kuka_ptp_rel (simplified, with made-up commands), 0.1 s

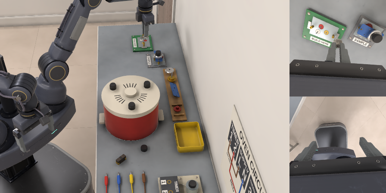R joints -21 8 10 103 -19 80 36, 357 -120 183, 0 0 -100, 0 -100 0, 110. L joints 65 18 -15 67 1 76 -16, 166 699 104, 0 0 -100, 88 -47 0, 9. Torso joints 370. Base. Camera 1182 -566 1164, -46 57 -68, 78 63 0

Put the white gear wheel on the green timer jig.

L: PTP_REL {A1 2.10, A2 1.69, A3 -0.61, A4 -2.09, A5 1.31, A6 0.51, A7 -0.77}
L: GRIP(7.0)
